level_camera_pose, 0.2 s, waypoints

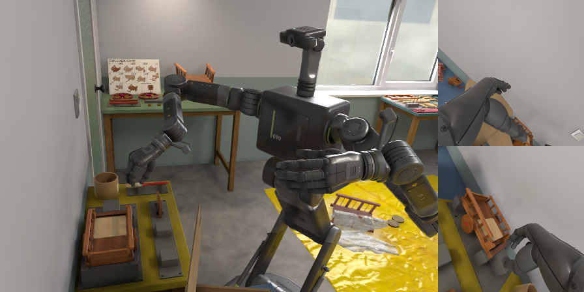R -244 622 1060, -30 95 -6, -65 -25 -71, 25, tips 15 28 124, 24 67 125, 6 67 124, -10 40 65, -22 39 59. L 175 319 666, -84 19 50, 52 8 85, 96, tips 15 12 123, 21 -106 124, 4 -106 125, -13 -107 122, -28 -104 102. Base. Camera 789, 3 41 91, 100 -6 0
R439656515470595494435475429025t500500500i500500500m500500500r500500500l500500500 L544580416416519550552508585096t500500500i500500500m500500500r500500500l500500500 B500500500

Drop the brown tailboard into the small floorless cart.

R442656518471595507426482436030t500497501i500503501m500502501
